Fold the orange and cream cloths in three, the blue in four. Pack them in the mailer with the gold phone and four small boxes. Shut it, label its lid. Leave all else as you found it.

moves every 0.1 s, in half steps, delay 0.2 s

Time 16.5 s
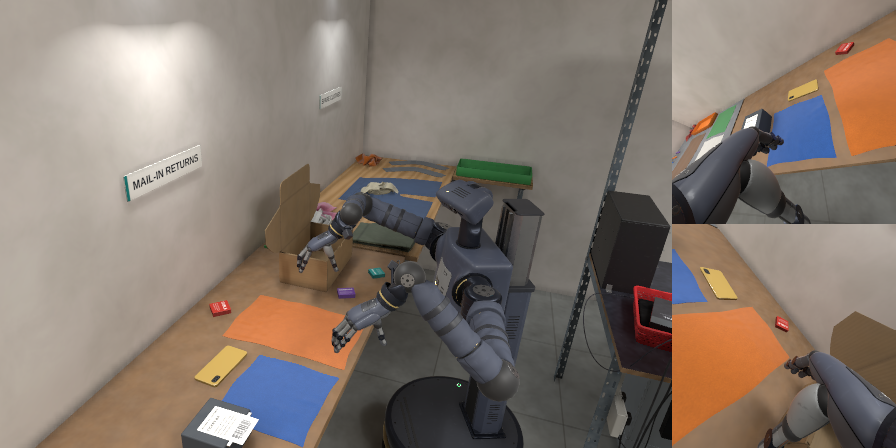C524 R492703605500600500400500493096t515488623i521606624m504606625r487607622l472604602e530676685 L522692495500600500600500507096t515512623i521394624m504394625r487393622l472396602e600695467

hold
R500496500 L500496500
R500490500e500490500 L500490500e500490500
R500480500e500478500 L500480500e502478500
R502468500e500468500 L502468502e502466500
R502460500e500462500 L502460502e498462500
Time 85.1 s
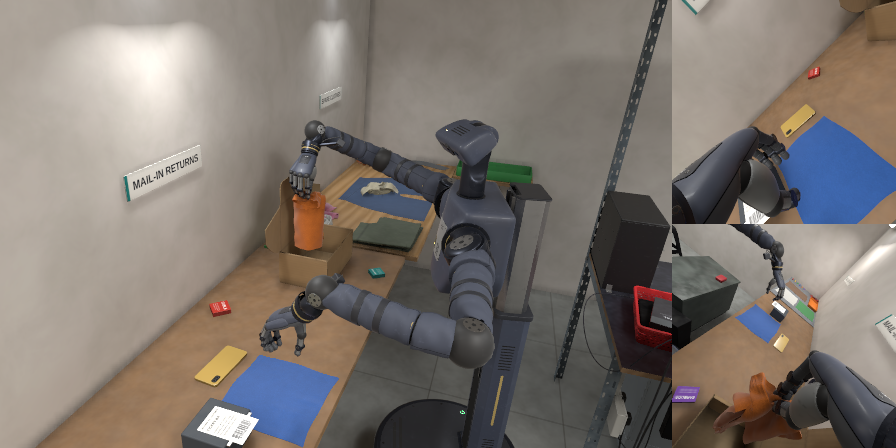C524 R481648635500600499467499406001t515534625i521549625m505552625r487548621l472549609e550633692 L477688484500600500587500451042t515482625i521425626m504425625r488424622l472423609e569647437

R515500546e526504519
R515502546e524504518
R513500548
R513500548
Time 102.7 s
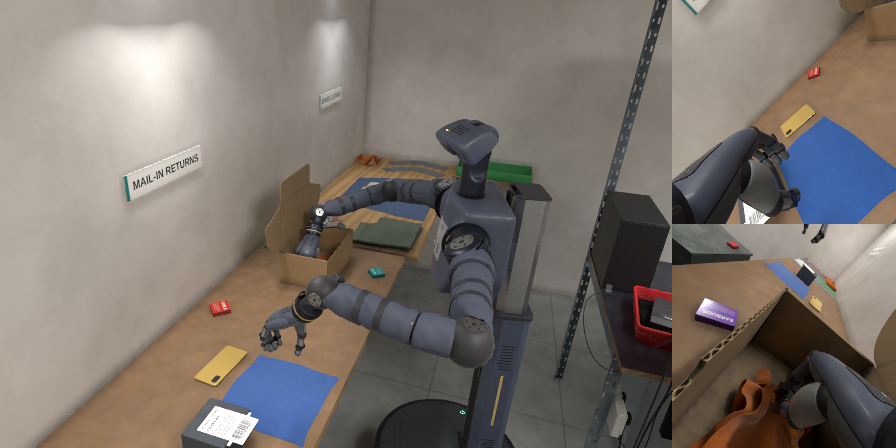C524 R483731648499600498467498406001t515534625i521550625m505552625r487548621l472549609e561665697 L478688484500600500587500451042t515482625i521425626m504425625r488424622l472423609e569647437

R500506500
hold
Ri498482491m500490495
R500506500
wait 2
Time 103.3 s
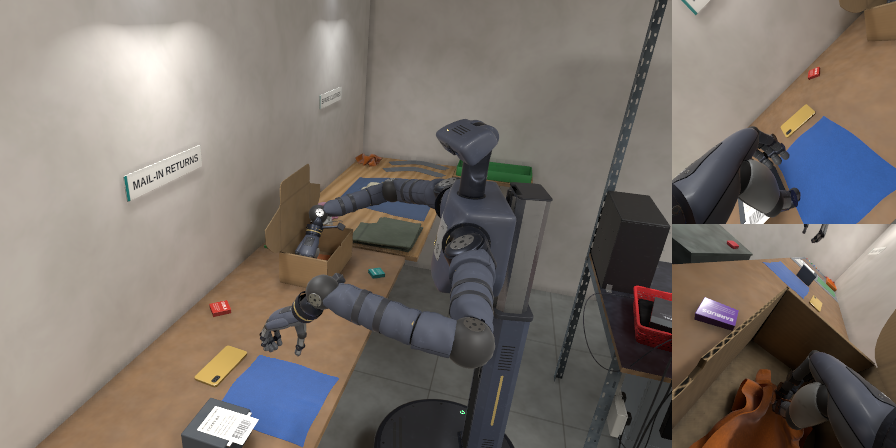C524 R483731648499600498467498406001t515534625i521550625m505552625r487548621l472549609e561665697 L478688484500600500587500451042t515482625i521425626m504425625r488424622l472423609e569647437

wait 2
R500506498t503529488i498485493m500493496r500502501l499503500
Rt502511496i500502499m500506499r500508501l497511501
R500506496t500489500i499519500m500517500r498524501l498522501
R500506494t500481501i499522501m500522501r499526500l500523500
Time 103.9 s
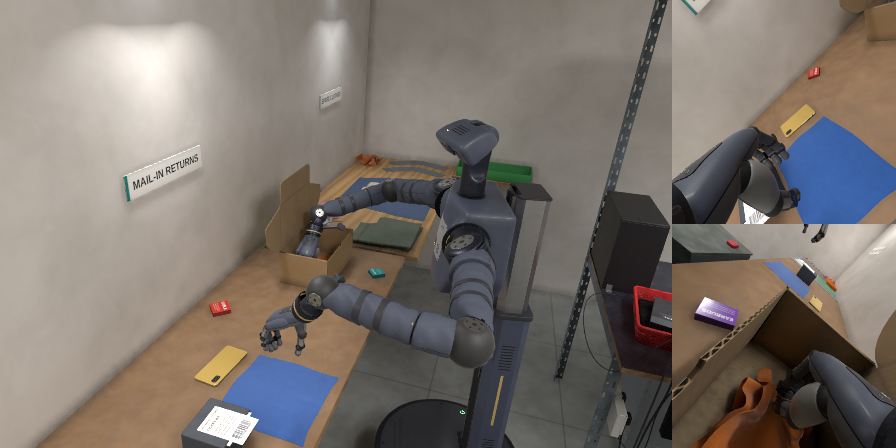C524 R483731648499600498467498406002t515536624i523551626m504553625r487550622l471552610e561665697 L478688484500600500587500451042t515482625i521425626m504425625r488424622l472423609e569647437

R498504494t500477501i498520499m500518500r501520499
Rt500479500i499512499m500511500l501509499
R500504498t501484499m500504499r501503499l502506499
R500504498m500501500
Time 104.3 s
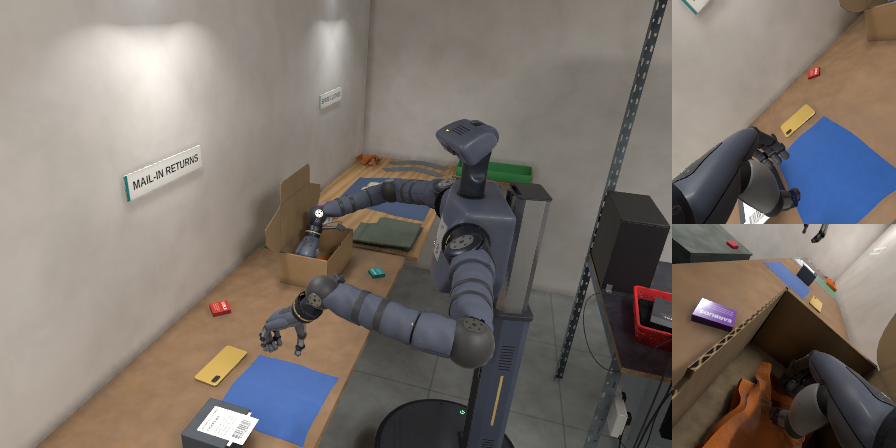C524 R483731646499600498467498406041t515519624i521574625m504575625r487575622l471575610e560665697 L478688484500600500587500451042t515482625i521425626m504425625r488424622l472423609e569647437

R500504498r500501500
R500504498t500497500l500501500
R500504496t500499500
R498504496t500501501
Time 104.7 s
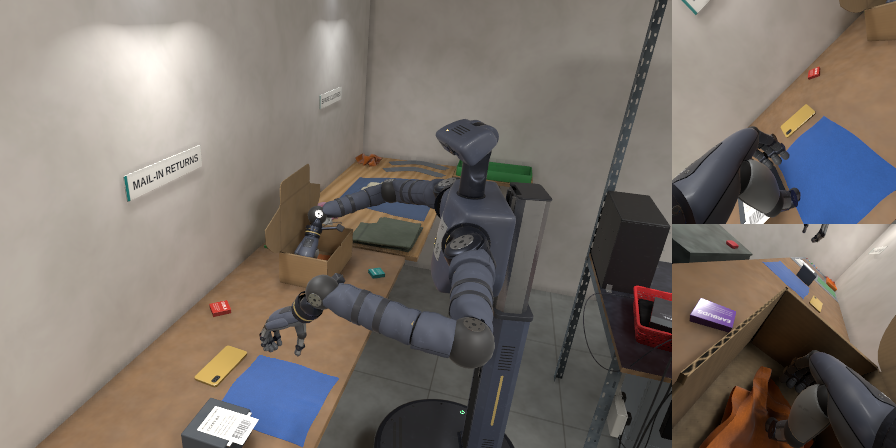C524 R482732646499600498467498406051t515510623i521577625m504576625r488577621l473579609e560665697 L478688484500600500587500451042t515482625i521425626m504425625r488424622l472423609e569647437

R498502496t500503501
R498502496t500505501
R498504494t500506501m500501500
R498504494t500507501
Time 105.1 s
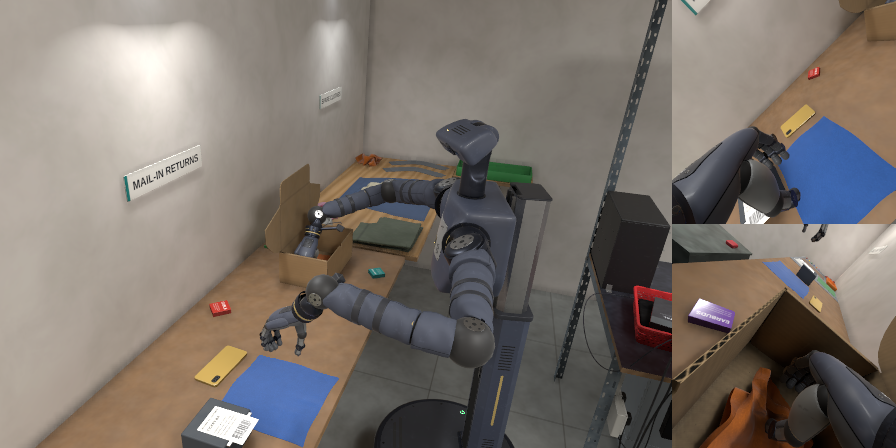C524 R482732645499600498467498406051t515510624i521577625m504575625r488577621l472579609e559665696 L478688484500600500587500451042t515482625i521425626m504425625r488424622l472423609e569647437

R500504494t500508500
Rt500508500m500502500
Rt501508499
hold
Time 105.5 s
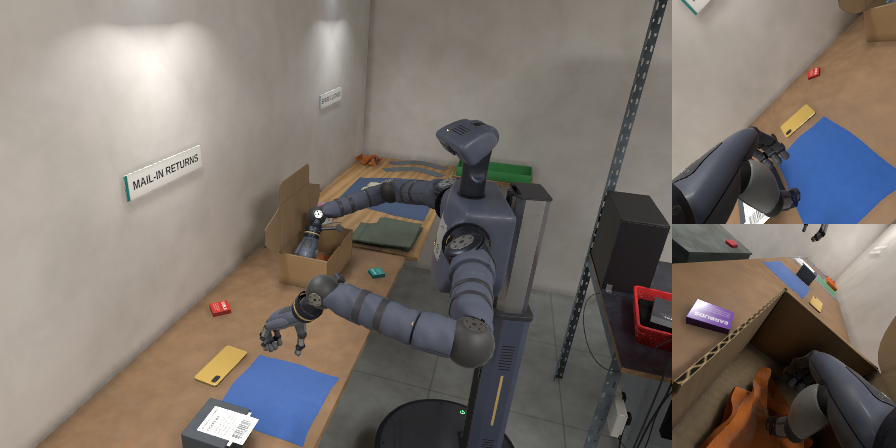C524 R482731645499600499467498406047t515514625i521577625m504576625r488577621l472579609e559665696 L478688484500600500587500451042t515482625i521425626m504425625r488424622l472423609e569647437

Rt501506500
Rt501505500
hold
R500496500
R500488500
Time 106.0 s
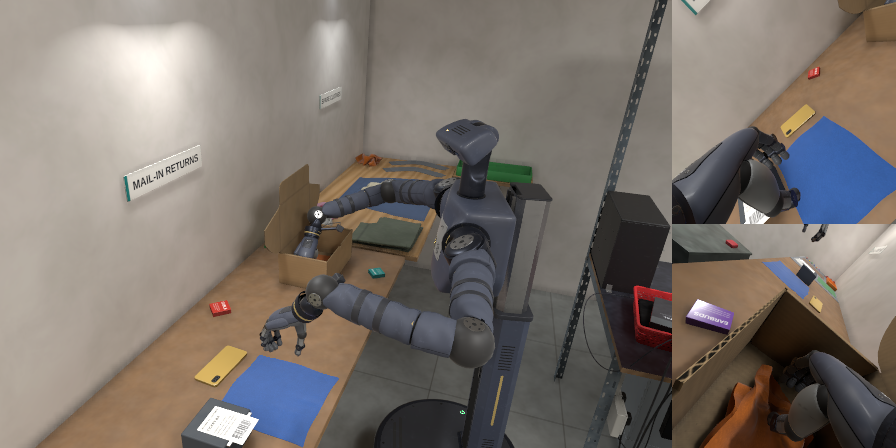C524 R482731644499600499467498406043t515519625i521577625m504577625r488577621l472579609e559665696 L478688484500600500587500451042t515482625i521425626m504425625r488424622l472423609e569647437

R500482500498500500500t500501500
R500476500t499497500
R500474500t499496500m500499500
R500474502
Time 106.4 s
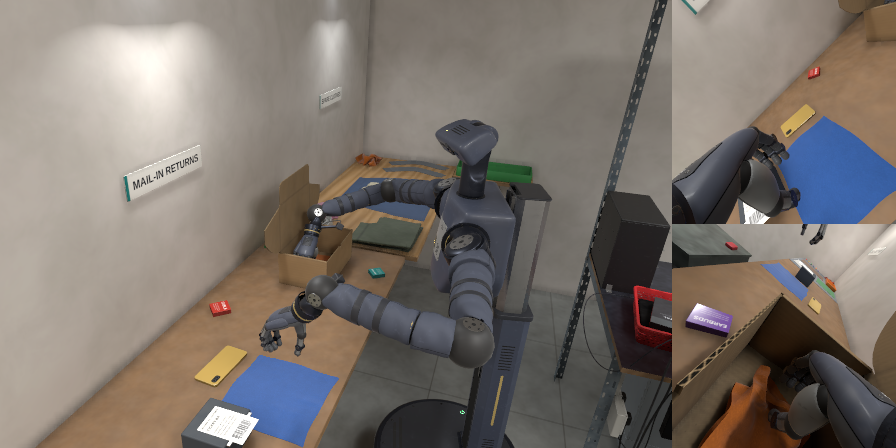C524 R482728644499600498467498406041t516521624i521577625m504577625r488577621l472579609e559664697 L477688484500600500587500451042t515482625i521425626m504425625r488424622l472423609e569647437

R502466502
R504448502
R506434502
R506430502
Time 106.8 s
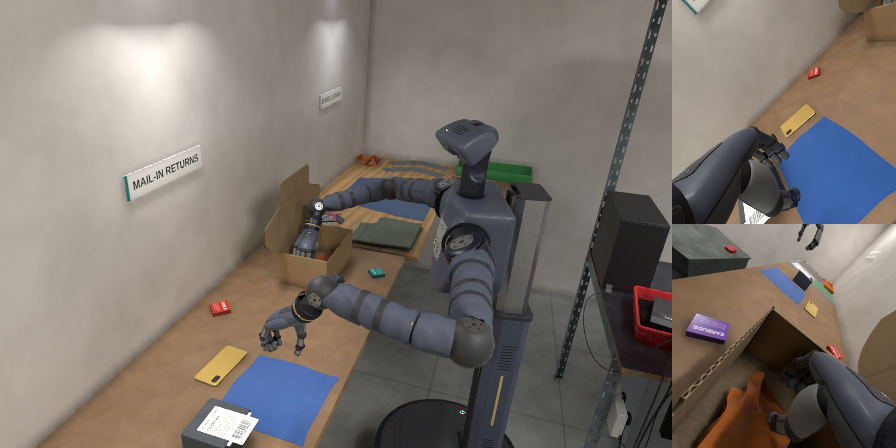C524 R482722645499600498467498406043t515518624i521577625m504576625r488577621l472579609e560663698 L477688484500600500587500451042t515482625i521425626m504425625r488424622l472423609e569647437

R504430502e502468508
R504432502
R506432502
R506432502
